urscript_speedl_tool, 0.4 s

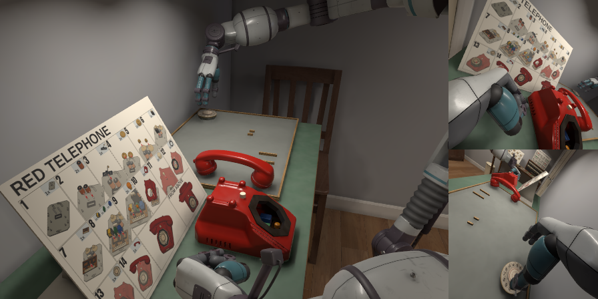R -56 398 1271, -1 100 -3, -33 -3 -94, 101, tips 21 -3 153, 30 119 155, 6 119 155. L -5 456 461, 24 41 88, 97 -8 -23, 0, tips 29 -53 100, 26 -59 153, 8 -54 93. Base. Camera 503, 0 44 90, 100 -1 0

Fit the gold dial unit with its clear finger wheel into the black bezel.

speedl(in_tool([-0.037, -0.051, 0.079, -0.01, 0.00, 0.00]), a=5) # right
rq_move(38) # right
set_thumb([0.000, 0.000, 0.000]) # right
set_index([0.000, 0.000, 0.000]) # right
set_middle([0.000, 0.000, 0.000]) # right
speedl(in_tool([0.000, 0.000, 0.000, 0.00, 0.00, 0.00]), a=5) # left
rq_move(255) # left
set_thumb([0.000, 0.000, 0.000]) # left
set_index([0.000, 0.000, 0.000]) # left
set_middle([0.000, 0.000, 0.000]) # left
set_base([0.000, 0.000, 0.000])
